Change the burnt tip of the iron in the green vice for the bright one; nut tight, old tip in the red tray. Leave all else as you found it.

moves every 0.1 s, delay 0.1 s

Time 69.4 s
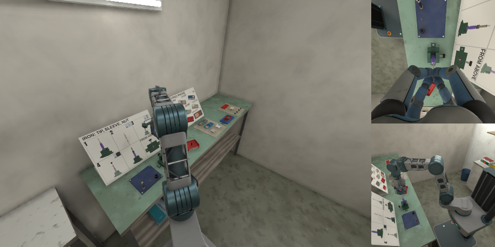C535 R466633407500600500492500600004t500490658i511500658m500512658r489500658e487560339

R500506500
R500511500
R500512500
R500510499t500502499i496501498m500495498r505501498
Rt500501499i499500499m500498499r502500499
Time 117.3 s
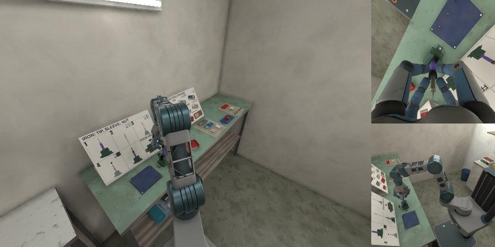C535 R466648407500600501429499570029t500477657i524500658m500524657r476500657e490561342

R500500500500445500500e510502504
R500500500500445500500
R501500500500445500500
R500500500500445500500
R499500500500445500500
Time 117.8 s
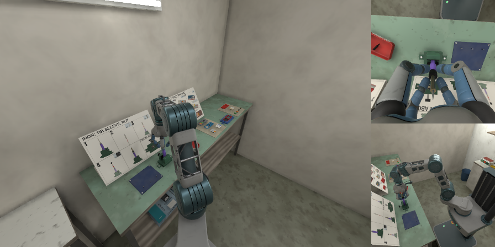C535 R466648407499600500403499476029t500477657i524500658m500524657r476500657e494562344

R500500500500445500500
R500500500500445500500
R500499500500446500500t500501500i497500499m500498500r502500500
R500499500500452500500t500504500i494500499m500495500r504500500
R500500500500460500500i494500500m500495500r504500500
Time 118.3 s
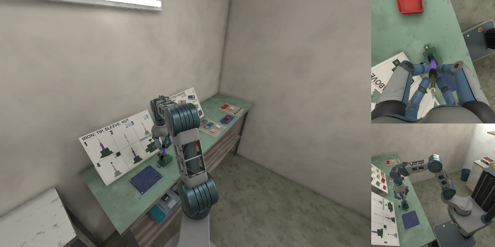C535 R466648407500600499467499406027t500477657i522500658m500523658r477500657e496563345

R500501499500474500500t500504500m500495500r505500500
Rt500504500i501500500m500495500r505500500
R500500500500498500500t500499500m500495500r505500500
Rm500497500r499500500
R500500500t500505498i491500497m500493497r506500497
